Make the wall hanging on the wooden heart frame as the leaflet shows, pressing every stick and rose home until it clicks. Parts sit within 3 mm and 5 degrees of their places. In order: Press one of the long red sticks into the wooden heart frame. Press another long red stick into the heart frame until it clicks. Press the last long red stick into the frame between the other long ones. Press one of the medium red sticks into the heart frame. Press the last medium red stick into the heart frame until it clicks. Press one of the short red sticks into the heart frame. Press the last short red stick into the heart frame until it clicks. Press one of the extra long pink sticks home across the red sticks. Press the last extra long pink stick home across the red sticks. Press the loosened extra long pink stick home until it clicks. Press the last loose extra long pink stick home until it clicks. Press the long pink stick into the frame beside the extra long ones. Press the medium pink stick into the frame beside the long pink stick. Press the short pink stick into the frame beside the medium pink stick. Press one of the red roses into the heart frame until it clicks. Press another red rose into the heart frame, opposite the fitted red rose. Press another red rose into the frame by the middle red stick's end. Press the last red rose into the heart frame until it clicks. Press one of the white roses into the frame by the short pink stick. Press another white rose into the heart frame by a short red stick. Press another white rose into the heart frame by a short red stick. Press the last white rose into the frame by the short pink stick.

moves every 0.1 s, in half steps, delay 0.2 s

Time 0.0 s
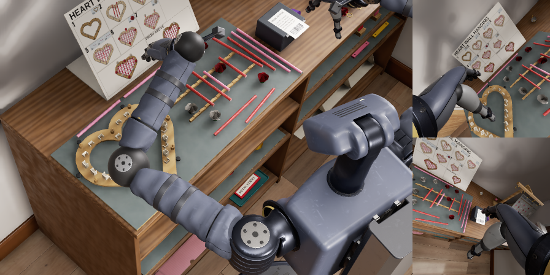C557 R602824558500600500442500582096t515488623i521606624m504606625r487607622l472604602e688777501 L498839524500600500558500418096t515512623i521394624m504394625r487393622l472396602e477822438

hold
R500494500 L500494500
R500482500e500484500 L500484500e500484500
R500468500e500466500 L500468500e500468500
R500454498e500456500 L500454498e500456500
R500446498e498454498 L500444498e502450502
R500450500e498456498 L500450500e502454502
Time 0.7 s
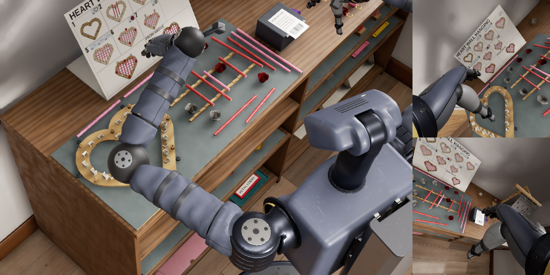C557 R602819558500600500442500582096t515488623i521606624m504606625r487607622l472604602e688773501 L498834524500600500558500418096t515512623i521394624m504394625r487393622l472396602e477819438

R500460500e500460500 L500460500e500460500
R500462500e502460500 L500462500e500462500
R500458500e500458500 L500458500e500458500
R500458498e500458500 L500458500e500458500
R500464498e500460502 L500464498e498462498
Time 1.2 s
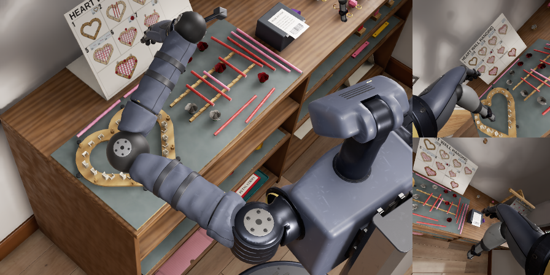C557 R602805558500600500442500582096t515488623i521606624m504606625r487607622l472604602e688759501 L498820524500600500558500418096t515512623i521394624m504394625r487393622l472396602e477805438

R500476500e502466502 L500476500e498470498
hold
hold
hold
hold
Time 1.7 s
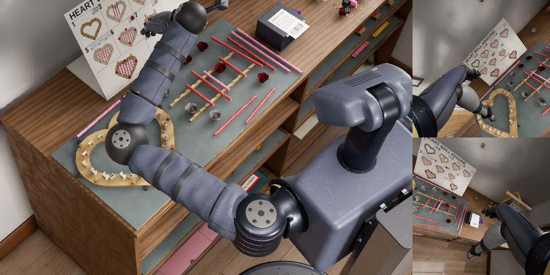C557 R602801558500600500442500582096t515488623i521606624m504606625r487607622l472604602e688753501 L498815524500600500558500418096t515512623i521394624m504394625r487393622l472396602e477799438

hold
L500498498 B500500501
B500500507
B500500518
B500500531
R494498497 L496500497 B500500541
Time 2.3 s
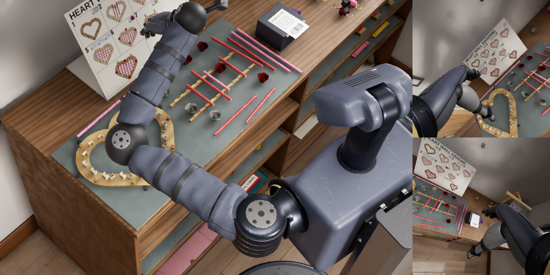C557 R601800558500600500441500581096t515488623i521606624m504606625r487607622l472604602e686753503 L497815523500600500559500419096t515512623i521394624m504394625r487393622l472396602e477799435

L495500495 B500500551
B500500559
R498500500 B500500567
B500500572
B500500577
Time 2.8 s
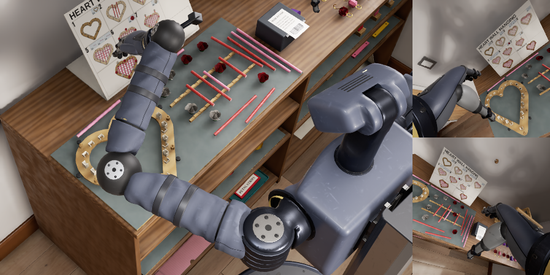C557 R574800555500600500428500569096t515488623i521606624m504606625r487607622l472604602e666753518 L478815502500600500572500431096t515512623i521394624m504394625r487393622l472396602e474799410

R498498498 L498500498 B500500579
B500500580
B500500579
B500500577
B500500573
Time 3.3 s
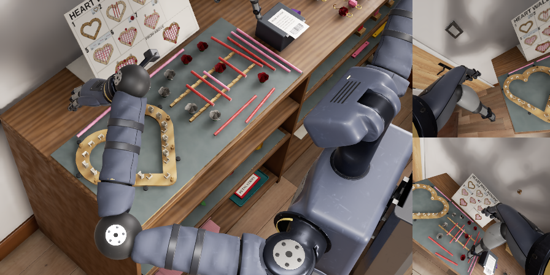C557 R537800543500600500412500548096t515488623i521606624m504606625r487607622l472604602e639752530 L458815467500600500588500452096t515512623i521394624m504394625r487393622l472396602e478799380

B500500567
R502500500 B500500559
B500500550
L502498502 B500500541
R504500503 B500500531
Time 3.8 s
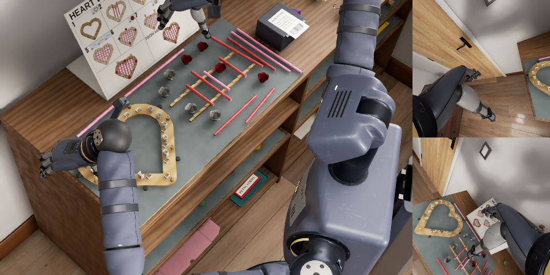C557 R503800520500600500402500522096t515488623i521606624m504606625r487607622l472604602e603752535 L448815424500600500598500478096t515512623i521394624m504394625r487393622l472396602e492799345

L501498504 B500500519
hold
R501500504 L501500504
hold
hold
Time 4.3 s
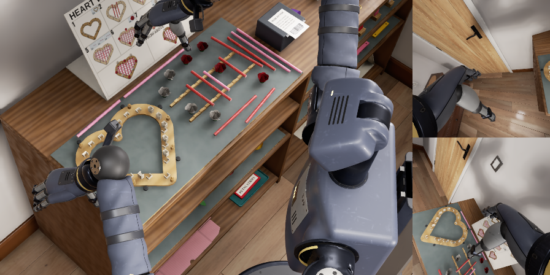C557 R495800512500600500401500514096t515488623i521606624m504606625r487607622l472604602e595753535 L448815413500600500599500486096t515512623i521394624m504394625r487393622l472396602e496799339

R500498498
hold
hold
hold
hold
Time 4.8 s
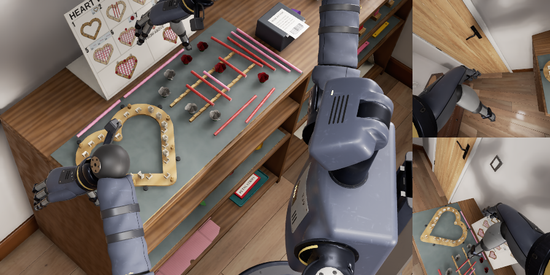C557 R495800512500600500401500514096t515488623i521606624m504606625r487607622l472604602e595753535 L448815413500600500599500486096t515512623i521394624m504394625r487393622l472396602e496799339

Ri499500500m500493500r500499500
Ri497500500m500467494r500480501l501492504
Ri495500500m501444473r501448487l503463506
Ri495500500m502449457r502437457l507439486
Rm501471460r502457447l506446460
Rm501491478r502485460l505472455
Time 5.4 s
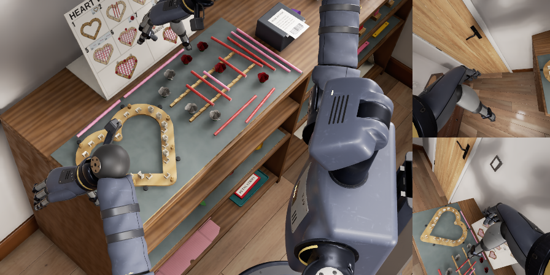C557 R495800512500600500401500514075t515488623i517605624m505552601r488555608l474566608e595753535 L448815413500600500599500486096t515512623i521394624m504394625r487393622l472396602e496799339

Rr501499486l501496473
Rm500500494r500500498l500500491
Rr500500498
Rr500501497l500500498
Rr500500498
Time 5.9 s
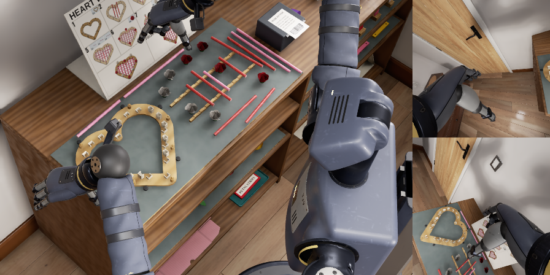C557 R495800512500600500401500514072t515488623i515605624m506544575r490540569l479538563e595753535 L448815413500600500599500486096t515512623i521394624m504394625r487393622l472396602e496799339

Rr500500499l500500498
R506508501500502500500t500507502i500487502r500500499l500500498 L500502500500502500500
R515524506500504500500t500512501i500483498 L498506500502508502500
R528544513500508500500t500511501i500485496 L496512499506516503500
R544568519500512500500t500510499i500488487 L494518499508526503500
R553582523500516500500t500509495i501488485 L494522501507532505500
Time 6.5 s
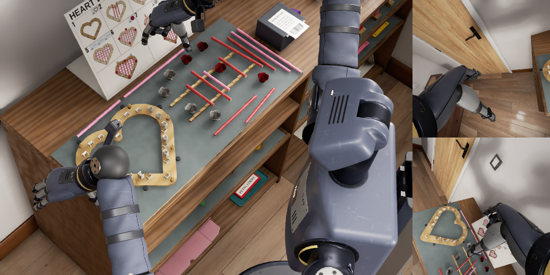C557 R497804513500600500401500517055t515497625i515590624m506544574r490540566l478539560e598756537 L447816413499600501598501482096t515512623i521394624m504394625r487393622l472396602e496800337

R557590523500516500500t500511488i501489488 L492524501509534506500
R559592524500516500500t500512483i501490494e548546514 L492526501509534506500
R559592524500516498500t500510487i501491499e548524502 L492526501509534506500
R559590524502518498500t501511493i501489500e544506493 L492524501509534506500
R559592524502518498500t501511498i500495500e536494488 L490526500509534506500
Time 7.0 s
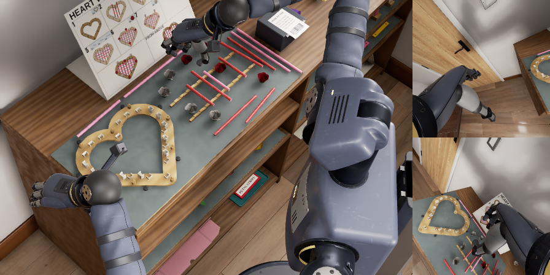C557 R511826519499600499405500530029t516514611i517573608m506544574r490540566l478539560e611768542 L445822414496600509588507454096t515512623i521394624m504394625r487393622l472396602e499809329

R559594524500516498500t502511499i501495500 L490528500509536506500
R559592526500516498500t501508499 L490526500511536506500
R559592526500518500500t501505500 L490526500511534506500
R559592526500518500500t500499499i501495498l501500499 L491526503509534506500
R561592524500516500500t500497500i500499500l501500500 L491526503509534506500
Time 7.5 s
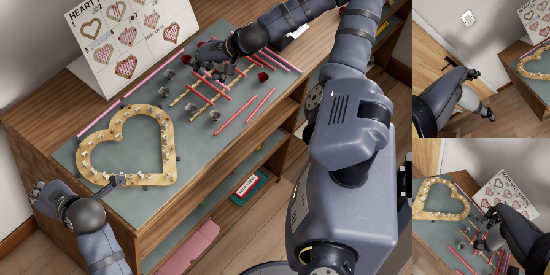C557 R527851526500600500411500545010t517529606i518564608m506544574r490540566l478539560e619768540 L443829415496598519568517429096t515512623i521394624m504394625r487393622l472396602e502817326

R559592526502516498500t500500499i500497499 L489524502509534506500
R555594525502516498500t501510496i501491496m501500498r500500498l500501498 L490526500509534506500
R549598522502518500500t500503500i500501500m500500501r499500500l500501500 L490526500509536506500
R540602514500516500500i499504501m500500501r500500501 L489526502509536506500
R528606504500514498500r500500501l500500501 L489526502509534507500
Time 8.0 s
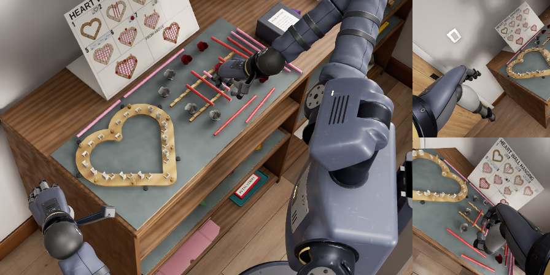C557 R541873531500600500418500557006t518530605i518559606m506544573r490540566l479539559e620775542 L440835415498596527545525414096t515512623i521394624m504394625r487393622l472396602e502822327

R516594501500510498500 L488526502509534507500
R504562503 L488528502509536506500
R495530505502502500500 L490526500509534506500
R496510501 L492524501507532505500
R500502500 L492518501505528505500
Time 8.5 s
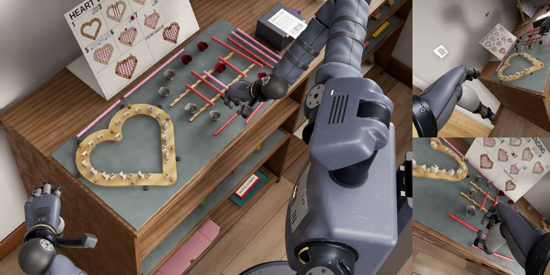C557 R547898534500600500424500565008t517531606i518563607m506544574r490540566l479540560e612792548 L437843416504593536510536407096t515512623i521394624m504394625r487393622l472396602e500826339

L494512501503520505500
L498506502504510503500
L500504500502504500500
hold
hold
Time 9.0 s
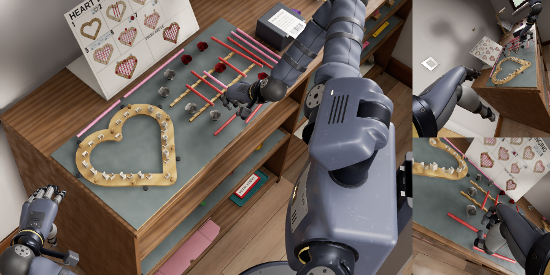C557 R547899534500600500425500566008t517531606i518563607m506544574r490540566l479540560e611792548 L436846417508591540492540409096t515512623i521394624m504394625r487393622l472396602e498824346

hold
R500510500
R500522498
R500528498
R502528500
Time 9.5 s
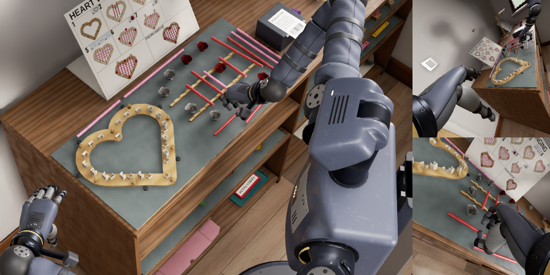C557 R547901533500600500425500566008t517531606i518563607m506544574r490540566l479540560e610794549 L436847417508591540491540409096t515512623i521394624m504394625r487393622l472396602e498824347

R502526500
R502522500
R500514498
hold
Ri500500501
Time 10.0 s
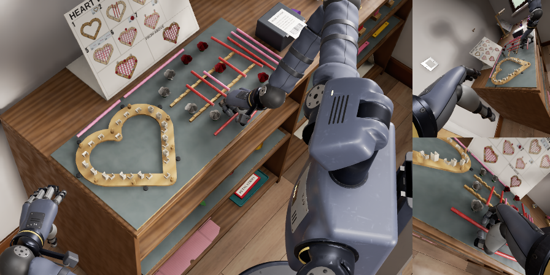C557 R547907534500600500425500566008t517531606i518563607m506544574r490540566l479540560e607798550 L436847417508591540491540409096t515512623i521394624m504394625r487393622l472396602e498824347

hold
R500502500
R500506500
R500508500
hold
R500508498
Rt500500501i499501502
hold
Rt500504501i500497502
R500504500t500505500i500496501
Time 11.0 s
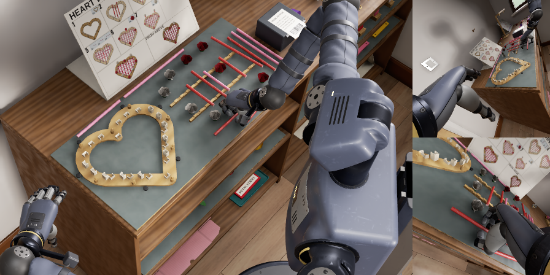C557 R547907534499600501425499566007t517531606i518563607m506544574r490540566l479540560e607799550 L436847417508591540491540409096t515512623i521394624m504394625r487393622l472396602e498824347

R500502500
Ri500495500
Ri500495500
Rt500501500
Rt500498500i500499500
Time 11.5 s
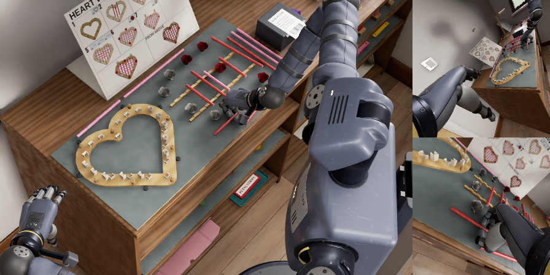C557 R547907534500600500425499566000t517536606i518559608m506543574r490540566l479540560e607798550 L436847417508591540491540409096t515512623i521394624m504394625r487393622l472396602e498824347

Rt501507496i501493496m500500498r500500499l500500499
R502500498t502515490i503486490m500500497r500500497l500500497
R500486498t503521486i504481487m500500497l501500497
R496468497t503519488m500500497r500500497
R485454492500494500500t503520489i504480487m500500497r500500497l501501498
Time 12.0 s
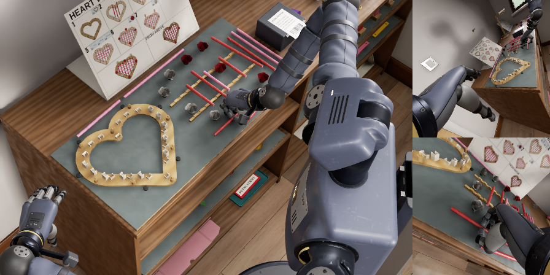C557 R547906533500600500425500566000t518538604i519556607m506543571r490540564l478540557e608798550 L436847417508591540491540409096t515512623i521394624m504394625r487393622l472396602e498824347

R472452485500486500500t503520488m500500497l501500498
R455464477500474500500i504480486m500500497r500500497l500500498
R444480471500466500500i504480485m500500497r500500497l500500498
R436492468500462500500
R436498468500460500500m500500497r500501497l500501498
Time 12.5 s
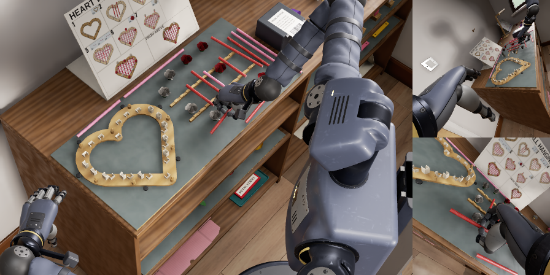C557 R540897530500600500416500555000t517538605i519555608m506544567r490540560l479540554e610794549 L436847417508591540491540409096t515512623i521394624m504394625r487393622l472396602e498824347

R436500468500460500500
R437498466498462502500
R437498466500462502500i504480484m500501499r500501499l500501499
R436500468500462500500
R436500468500460500500
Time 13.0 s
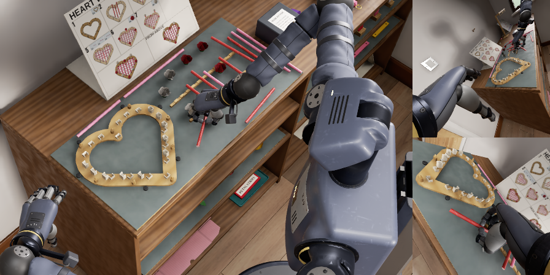C557 R523896521500600500402500522000t517538605i519555608m506544564r490541557l478541552e604801550 L436847417508591540491540409096t515512623i521394624m504394625r487393622l472396602e498824347

R436500468500460500500m500501499r499501499l500500499
R438500468500460500500
R438500468500462500500
R438498468500462502500
R439498466500460502500e441526491
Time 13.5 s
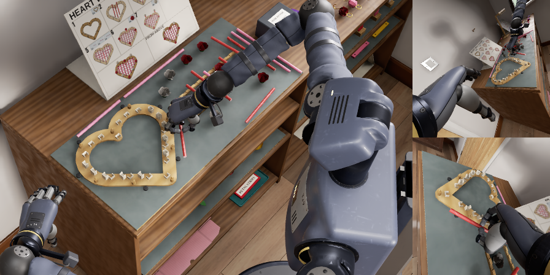C557 R506897512501600500401501486000t517538605i519555608m506545563r490542556l478542551e594812550 L436847417508591540491540409096t515512623i521394624m504394625r487393622l472396602e498824346

R437500466500460500500
R436500468500460500500
R438500468500460500500
R438498468500462502500
R439500466502462502500
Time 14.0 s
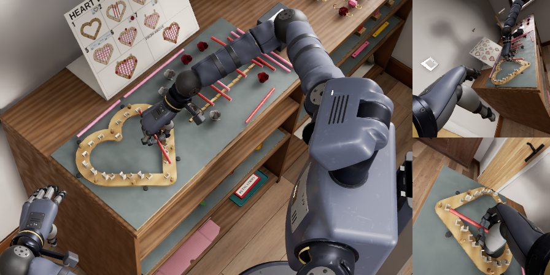C557 R487897503501600500415501448000t517538605i519555608m506545562r490542556l478542551e574821547 L436847417508591540491540409096t515512623i521394624m504394625r487393622l472396602e498824347

R441502466502462500500
R440504468500470500500
R446510471500482502500
R468518483500492502500
R489520494
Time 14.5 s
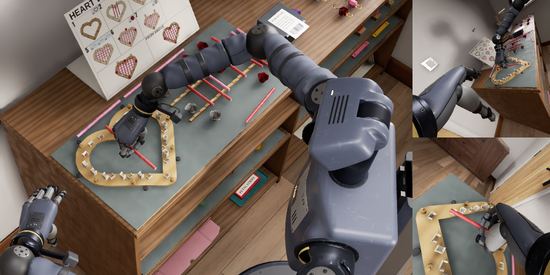C557 R471898494500600500433500426000t517538605i519555608m506545562r490542556l478542551e557828538 L436847417508591540491540409096t515512623i521394624m504394625r487393622l472396602e498824347

R500514500
R502506500
hold
hold
hold
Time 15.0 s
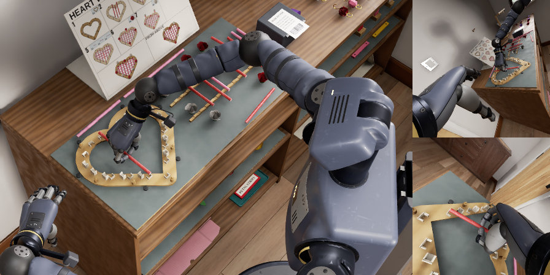C557 R469901493500600500433500425000t517538605i519555608m506545562r490542556l478542551e555830536 L436847417508591540491540409096t515512623i521394624m504394625r487393622l472396602e498824347

hold
R500506500497502495500
R500512502495504493500
R500514500497504495500t504519488i505480483r500501500
R500512500
R500512498
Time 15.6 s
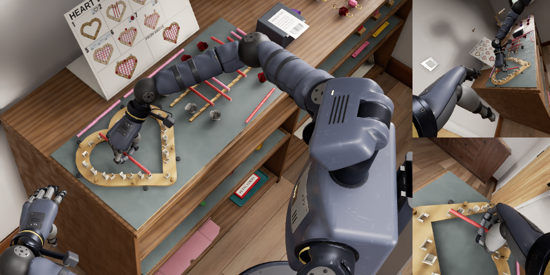C557 R469902494503600498432500427000t517538605i519555608m506545562r490542556l478542551e555831535 L436847417508591540491540409096t515512623i521394624m504394625r487393622l472396602e498824347

R500514500
R500516500
R500516500e496502497
R500518500e494500497
R500520500
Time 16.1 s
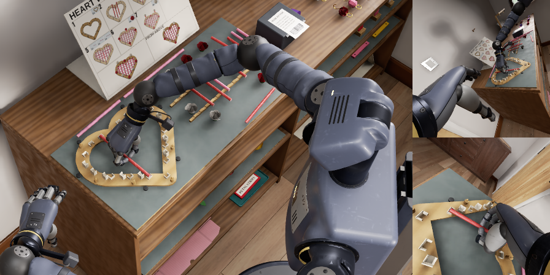C557 R469906493503600497432500427000t518538605i519555607m506545562r490543556l478542551e554832534 L436846417508591540491540409096t515512623i521394624m504394625r487393622l472396602e498824347

R502520500t503519490i505480485
R502522500
hold
R502520500
hold
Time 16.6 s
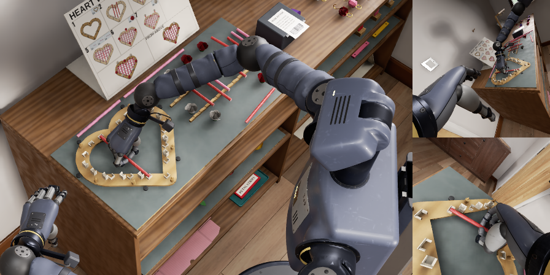C557 R469907493502600497431499427000t518538603i519555605m506545562r490543556l478542551e554833534 L437846417508591540491540409096t515512623i521394624m504394625r487393622l472396602e498824347

Rt503519492i504482488
Rt502514494i503486491
R502512500t501505498i501494498
R502506500t500499500i500500501
R502504500t500498500i500502501
R502500500t500497501i500503500
R502498500t500497500i500503499
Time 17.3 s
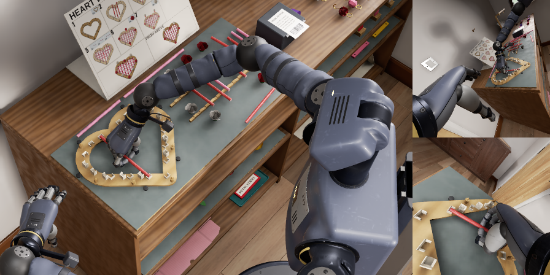C557 R469907493503600497431500427000t518536604i519555606m506545562r490543556l478542551e554832534 L436847417508591540491540409096t515512623i521394624m504394625r487393622l472396602e498824347

R502494500
R504478503t500500499
R509460509t500500501i499503502m500499504r500499504l501499503
R527456533500498500500t500499501i499503502m500498507l500499503
R549462558502498500500t500498502i499503502m500499508r500498507l501498506
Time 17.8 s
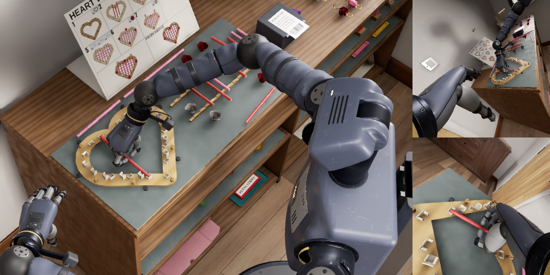C557 R470903494503600498432500427004t518533604i519559605m506545563r490543557l478541551e555830536 L436847417508591540491540409096t515512623i521394624m504394625r487393622l472396602e498824347

R567478575504498499500m500500507r500500504l500499503
R572492582504496499500i500502501m500500502r500501503
R574500585504496499500m500500502r500500502l500500502
R574500583504496499500m500500502
R574500583504496499500e563464522
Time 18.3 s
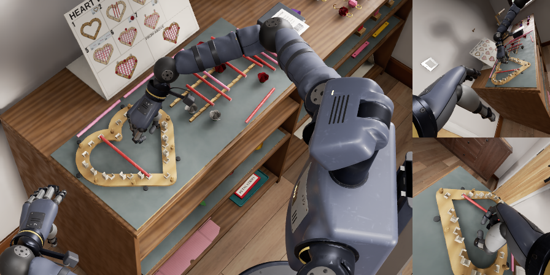C557 R485897511503600501433502426007t518531606i518563608m506544572r490542563l478540556e569824544 L436846417508591540491540409096t515512623i521394624m504394625r487393622l472396602e498824347

R574500585504496499500m500500502r500499501l501500502
R574500585504496501500
R574500585504496499500r500499501
R572500584506498499500r500500501
R572502582506498499500r500500501
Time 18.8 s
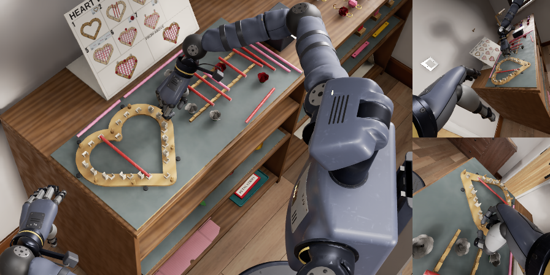C557 R507897536503600505436506423007t518531606i518563608m506543574r490540565l479539559e589814550 L436847417508591540491540409096t515512623i521394624m504394625r487393622l472396602e498824347

R574500583504496499500
R574500585504496499500
R574500585504496501500
R574500585504496501500
R574500585506496499500
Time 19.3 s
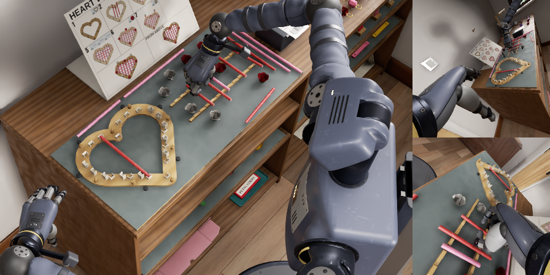C557 R525897556503599510438509422007t518531606i518563608m506543574r490540566l479539559e598807551 L436847417508591540491540409096t515512623i521394624m504394625r487393622l472396602e498824347

R574500585
R574500583504498499500
R572502582506496499500
R568504580506496499500
R563504573504498499500
